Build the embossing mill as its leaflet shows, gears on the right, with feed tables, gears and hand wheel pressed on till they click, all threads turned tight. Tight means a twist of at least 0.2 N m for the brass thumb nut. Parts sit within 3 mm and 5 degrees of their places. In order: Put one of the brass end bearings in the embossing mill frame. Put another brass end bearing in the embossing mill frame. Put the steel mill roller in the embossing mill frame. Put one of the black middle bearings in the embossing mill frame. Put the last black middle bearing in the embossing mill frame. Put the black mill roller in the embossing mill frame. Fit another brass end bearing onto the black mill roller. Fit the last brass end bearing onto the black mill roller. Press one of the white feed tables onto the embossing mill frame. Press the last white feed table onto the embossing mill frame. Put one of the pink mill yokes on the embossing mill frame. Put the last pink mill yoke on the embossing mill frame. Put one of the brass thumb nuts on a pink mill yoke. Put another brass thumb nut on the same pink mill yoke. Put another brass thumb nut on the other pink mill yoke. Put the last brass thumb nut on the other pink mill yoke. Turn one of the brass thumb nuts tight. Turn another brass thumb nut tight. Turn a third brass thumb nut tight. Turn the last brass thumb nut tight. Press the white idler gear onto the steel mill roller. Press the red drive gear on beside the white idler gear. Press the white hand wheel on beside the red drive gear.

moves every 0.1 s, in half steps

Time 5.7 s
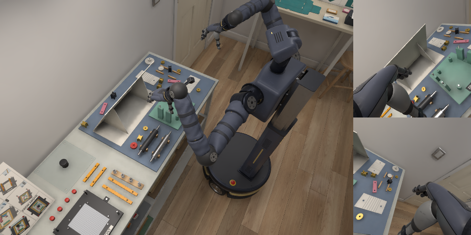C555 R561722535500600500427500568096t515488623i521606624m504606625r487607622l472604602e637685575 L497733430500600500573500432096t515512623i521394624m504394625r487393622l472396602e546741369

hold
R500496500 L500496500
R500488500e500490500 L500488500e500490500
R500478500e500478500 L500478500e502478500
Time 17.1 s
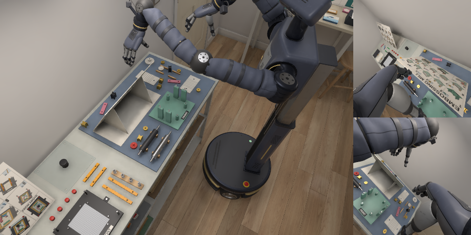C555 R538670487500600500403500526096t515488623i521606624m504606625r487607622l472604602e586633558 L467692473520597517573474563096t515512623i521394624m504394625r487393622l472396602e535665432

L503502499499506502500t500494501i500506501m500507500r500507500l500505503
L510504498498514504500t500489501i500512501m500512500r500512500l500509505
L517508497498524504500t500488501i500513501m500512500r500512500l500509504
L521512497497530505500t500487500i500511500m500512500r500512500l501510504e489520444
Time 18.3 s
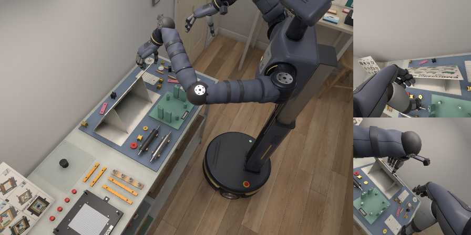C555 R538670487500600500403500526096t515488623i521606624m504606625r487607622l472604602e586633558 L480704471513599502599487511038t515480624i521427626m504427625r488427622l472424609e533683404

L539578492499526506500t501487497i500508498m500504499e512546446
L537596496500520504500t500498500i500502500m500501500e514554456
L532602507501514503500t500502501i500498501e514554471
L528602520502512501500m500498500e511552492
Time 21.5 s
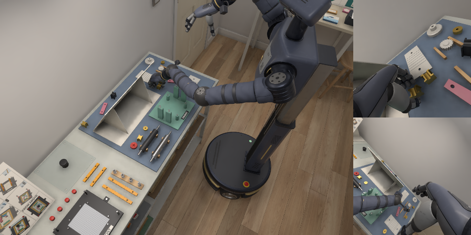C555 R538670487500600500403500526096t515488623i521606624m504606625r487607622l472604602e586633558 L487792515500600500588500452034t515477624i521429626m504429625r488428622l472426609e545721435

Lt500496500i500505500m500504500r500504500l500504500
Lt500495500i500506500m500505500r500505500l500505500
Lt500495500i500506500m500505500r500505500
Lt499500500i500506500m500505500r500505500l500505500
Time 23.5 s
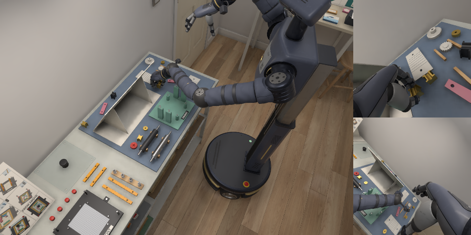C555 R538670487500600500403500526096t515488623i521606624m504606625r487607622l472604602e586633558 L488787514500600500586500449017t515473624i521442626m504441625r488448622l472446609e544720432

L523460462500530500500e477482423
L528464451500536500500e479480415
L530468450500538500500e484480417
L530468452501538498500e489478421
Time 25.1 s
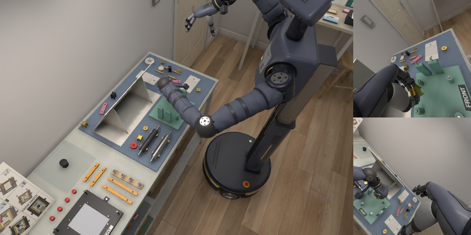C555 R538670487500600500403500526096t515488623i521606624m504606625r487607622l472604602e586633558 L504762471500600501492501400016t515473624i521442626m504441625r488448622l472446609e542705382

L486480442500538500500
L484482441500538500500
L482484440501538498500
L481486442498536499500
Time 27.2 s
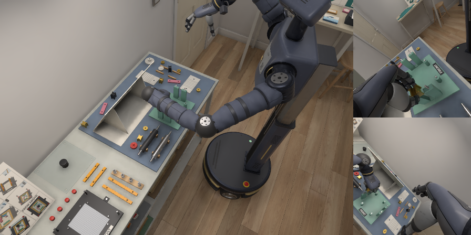C555 R538670487500600500403500526096t515488623i521606624m504606625r487607622l472604602e586633558 L498762452500600501451501413017t515473624i521442626m504441626r489439623l470433611e542704382

L501504498501500498500
L504510497502498496500
L503516499
L502518501
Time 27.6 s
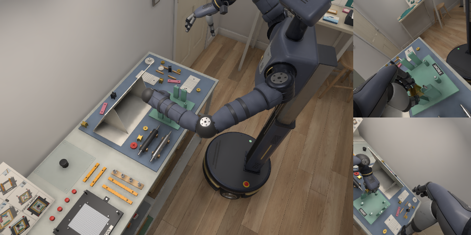C555 R538670487500600500403500526096t515488623i521606624m504606625r487607622l472604602e586633558 L498764452502600502452503412016t515473624i521442626m504441626r489439623l470433611e542705382

L502528501
L500540500
L500548500
L500554500
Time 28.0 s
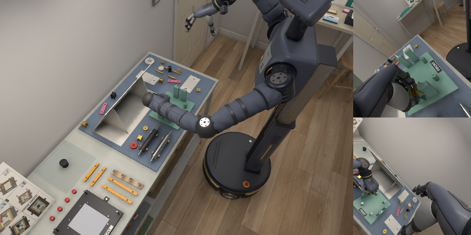C555 R538670487500600500403500526096t515488623i521606624m504606625r487607622l472604602e586633558 L498770452502600502452503412016t515473624i521442626m504441626r489439623l470433611e543708384

L501554498
L501550498
L500540500e500512513
L500530500
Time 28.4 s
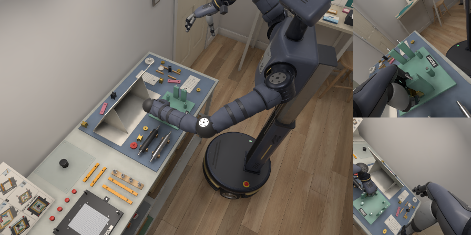C555 R538670487500600500403500526096t515488623i521606624m504606625r487607622l472604602e586633558 L499783452502600502452503412016t515473624i521442626m504441626r489439623l470433611e543713387

hold
L501504498
hold
hold
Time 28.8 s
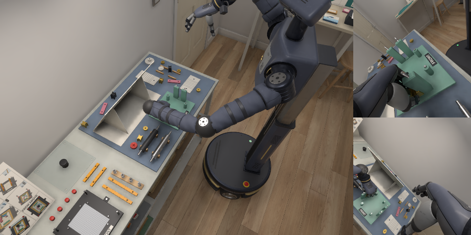C555 R538670487500600500403500526096t515488623i521606624m504606625r487607622l472604602e586633558 L499785451502600502452503412017t515473624i521441626m504441626r489439623l470433611e543714388

R495516506t500504501i500496501m500496500r500496500l500497502 Lt501492498i500505498m500503499r500497500l500496500
R485534513t500512501i500488501m500488500r500488500l500491505 Lt500497500i500502500m500501500r500499500l500499500
R474556521500502500500t500510501i500487501m500488500r500488500 Lt500501500i500499500m500499500
R467574528t500512500i500489500m500488500r500488500l501491504 Lt500502500i500498500m500498500r500499500l500499500
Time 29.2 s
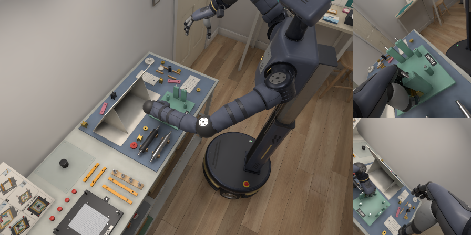C555 R535677489500600500404500526082t515498624i521594626m504596625r488596622l472597606e584636560 L499785451502600502452503412019t515474625i521440626m504440626r489438623l470431611e543714388

R465586532500502500500t500512500i500489500m500488500r500488500l501490503 Lt500503500i500497500m500497500r500497500l501497500
R461590535500502500500t500512500i500489500m500488500r500488500l500490502 Lt500504500i500496500m500496500r501496500l501495499
R461590535500504500500t500512500i500489500m500488500r500488500l500488501e489546523 Lt500506500i500489499m500490499r500495499l502493498
R461592535t500511500i500489500m500488500r500488500l500488500e491544520 L500496500t500503500r499495499l501496498
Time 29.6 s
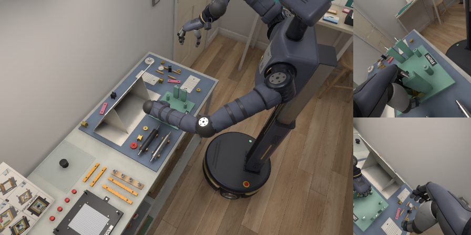C555 R527696496501600500404501528054t515512624i521581626m504581625r488581622l472584609e581647565 L499784451502600502452502412028t514478624i521435626m504434626r490434622l471426610e544713388

R461590535t500510500i500495500m500493500r500495500l500490500 L500482500t501500500r499494499l501499499
R459590534499502502500t500502500i500494500m500495500r500495500l500496500 L500464500i500498500r498496500
R459590534499504502500t500503500m500497500r500497500l500498500 L499440502l501501500
R461592535m500499500e492548512 L501424503l500501500
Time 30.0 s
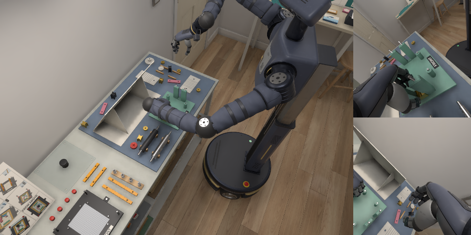C555 R518715504500600500405501530039t515519625i521572626m504573625r488573622l472575609e579658569 L498777451502600502452502412035t515478624i522428625m504428625r488428622l472425609e543711385

R461592535502502501500t501515497i500493498m500496499 L504412506500494500500l500501500
R461590535502502501500t500504499i500498499m500498499 L508410511500486500500e499460469
R461590535499504502500t500499500i500501500m500499500 L511418519500476500500e503460466
R461590535499504502500 L514432527500468500500
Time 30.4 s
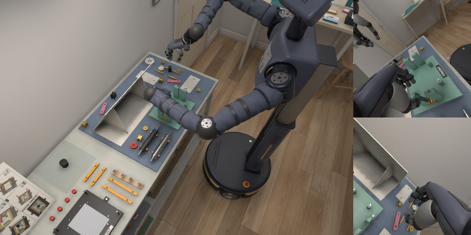C555 R510735511500600500405500532029t515526623i521569625m504570625r488572622l472574609e577669570 L500759454501600502461502408035t515478624i522428625m504428625r487428622l472426609e543702379

R461592535m500501501 L517446530498464499500
R461590535500502500500e492550494 L516452532500464500500
R461590535e492548489 L516456532500464500500
R459590534499504502500e493552488 L515456529500464500500
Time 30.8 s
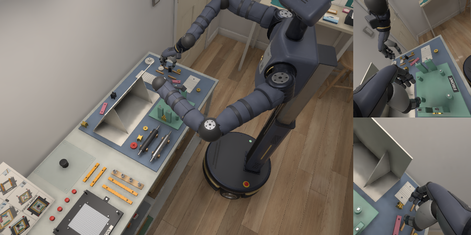C555 R501755519501600500406501533033t515523624i521571625m504571626r488572622l472574609e575680569 L503748460500600501486501401035t515478624i522428625m504428625r487428622l472426609e544698374

R459592534e491556482 L515456529500464500500
R461590535501504503500e491554478 L517458530500464500500
R466588530e493556477 L517460530498466499500
R471580524e494552475 L514460527500468500500
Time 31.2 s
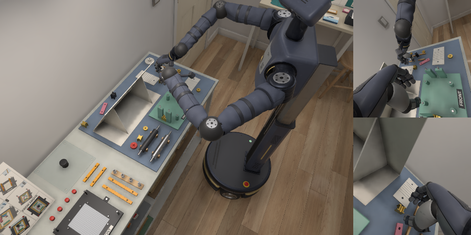C555 R493774526500600500406500535033t515523624i521571625m504571626r488572622l472574609e573692564 L506739467500600500513500401035t515478624i522428625m504428625r487428622l472426609e544692372

R482564514e495540478 L510472520500476500500
R494542504 L507482512500484500500
R498520499 L505490507500492500500
L502496501
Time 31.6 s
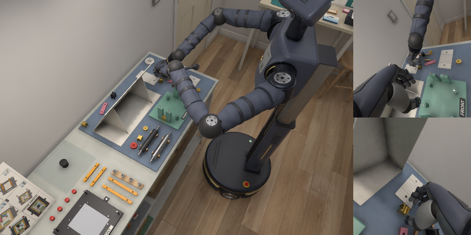C555 R491784528500600500406500535033t515523624i521571625m504571626r488572622l472574609e573698561 L508735470499600500526500403035t515478624i522428625m504428625r487428622l472426609e543690373

hold
hold
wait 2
R500514500
R500528500
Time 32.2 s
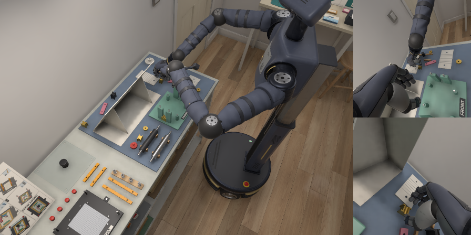C555 R491785528500600500406500535033t515523624i521571625m504571626r488572622l472574609e573699561 L508734470499600500526500403035t515478624i522428625m504428625r487428622l472426609e543690373

R500534500
R500530500
R500518500
hold
